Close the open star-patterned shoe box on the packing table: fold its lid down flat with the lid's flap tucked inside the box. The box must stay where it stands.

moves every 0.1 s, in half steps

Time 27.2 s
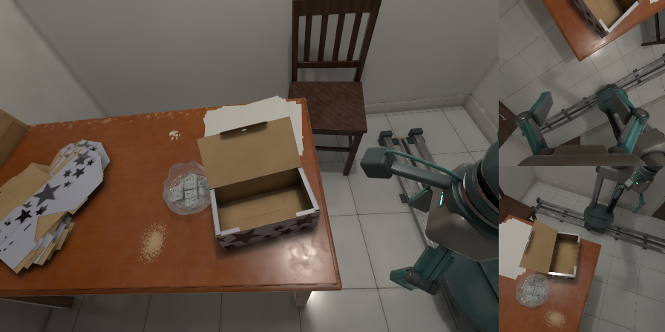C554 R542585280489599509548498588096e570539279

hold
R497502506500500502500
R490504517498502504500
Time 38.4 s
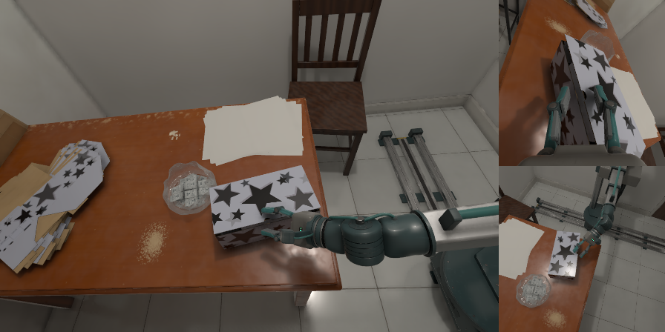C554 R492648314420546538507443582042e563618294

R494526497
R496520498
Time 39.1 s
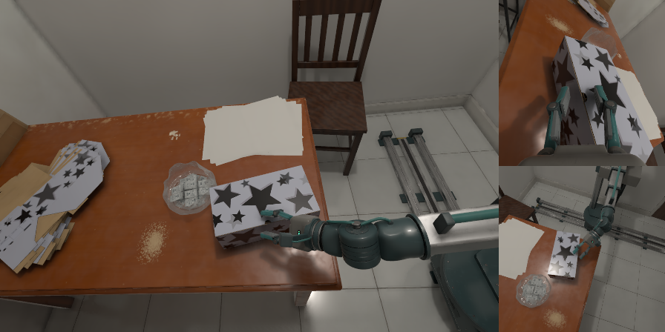C554 R492651314420546539507443582042e562621294

R506460499498500504500
R514438499499500508540
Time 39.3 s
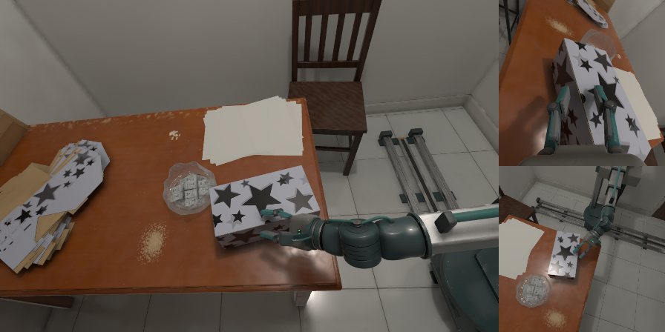C554 R492649314419545538507443582044e562620294

R532418499499500510540
R550408497499498512540
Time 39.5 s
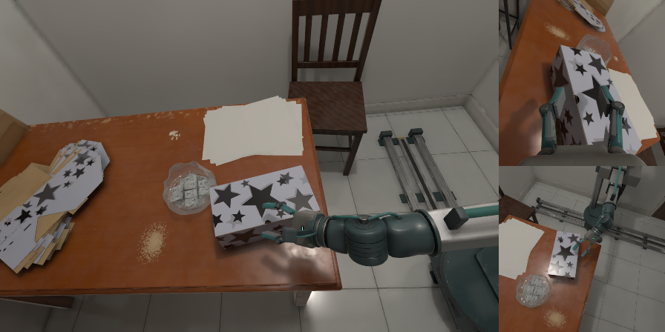C554 R494643314418543538509444582065e565615294

R570404496499498512531
R582408497499498512500
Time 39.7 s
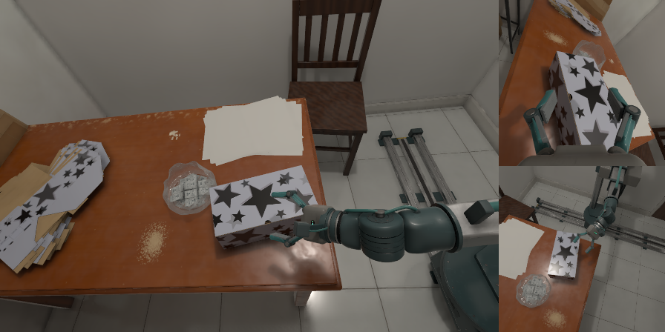C554 R499635313417541538510445583092e571610294

R590420496499498510500
R588434497501498510500
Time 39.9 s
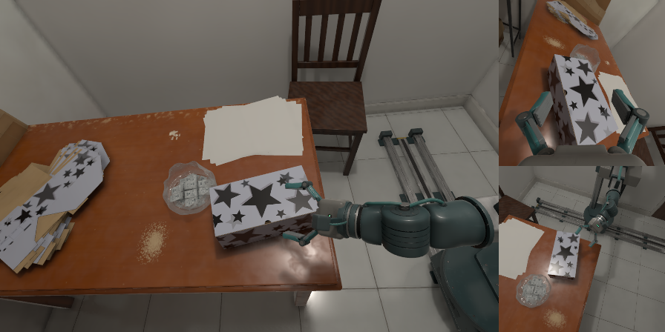C554 R506628313415538537511445583096e579605294

R574450496
R554468498501500506500
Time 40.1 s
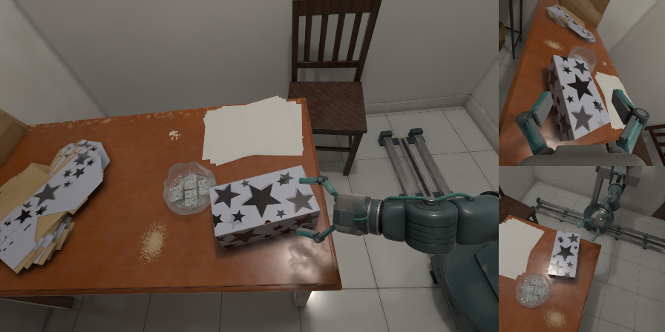C554 R512623313414536537512445583096e586602294

R532482499
hold
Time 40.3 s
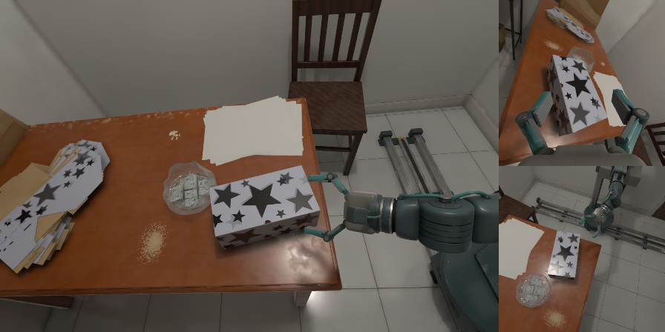C554 R516622313414535537513445583096e590601294

hold
hold
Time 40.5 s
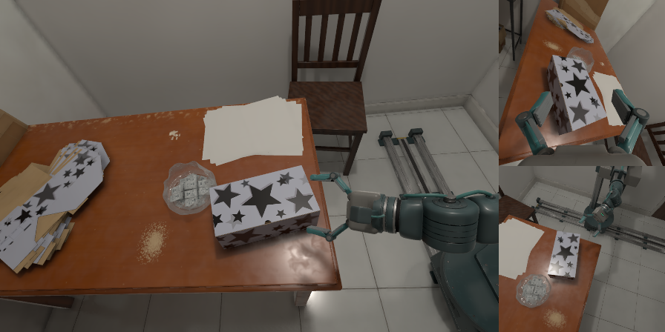C554 R516621313414535537513445583096e590601294

hold
hold
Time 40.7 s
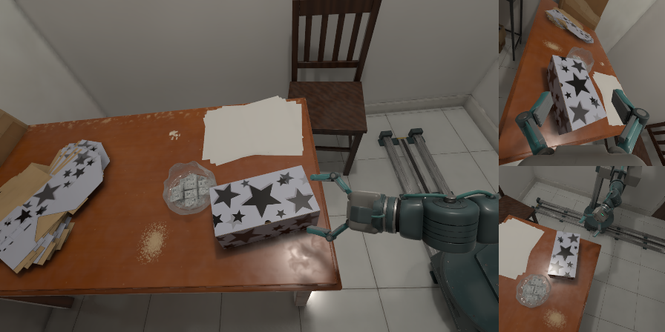C554 R516621313414535537513445583096e590601294

hold
hold
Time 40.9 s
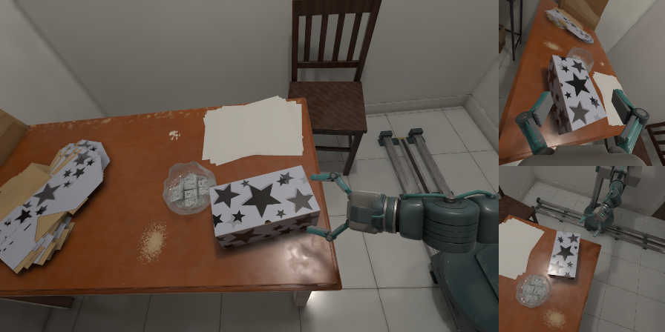C554 R516621313414535537513445583096e590601294

hold
hold
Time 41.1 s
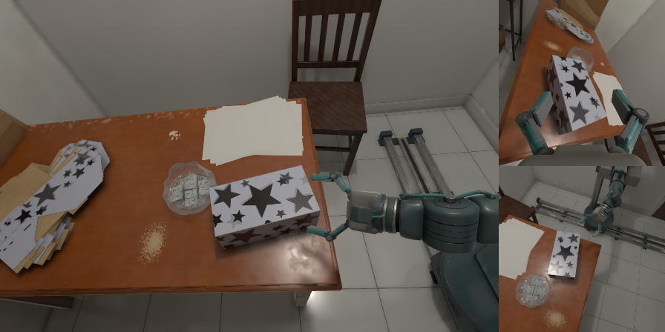C554 R516621313414535537513445583096e590601294

done
